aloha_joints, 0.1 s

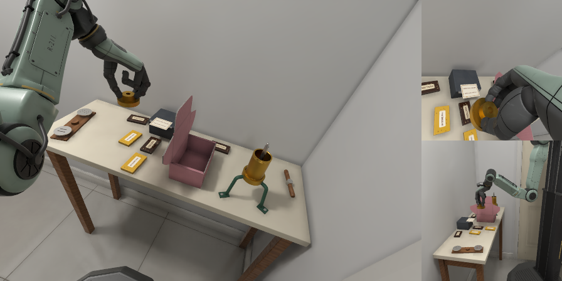R joints 4 2 122 -35 -106 53, 489 -135 249, 0 1 -100, 30 -95 -1, 30, tips 19 33 148, 31 81 149, 8 81 149, -13 51 67. Torso joints 810. Base. Camera -107 -226 555, 74 -27 -62, -20 -96 18
[0.075, 0.032, 2.137, -0.607, -1.842, 0.926, 0.26, 0.019, 0.033, 0.148, 0.031, 0.081, 0.149, 0.008, 0.081, 0.149, -0.013, 0.051, 0.067, 0.810, 0.000, 0.000, 0.000]

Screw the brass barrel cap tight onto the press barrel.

[0.233, 0.010, 2.251, -0.493, -1.787, 0.655, 0.13, 0.021, 0.053, 0.142, 0.030, 0.071, 0.147, 0.008, 0.072, 0.146, -0.013, 0.051, 0.067, 0.810, 0.000, 0.000, 0.000]
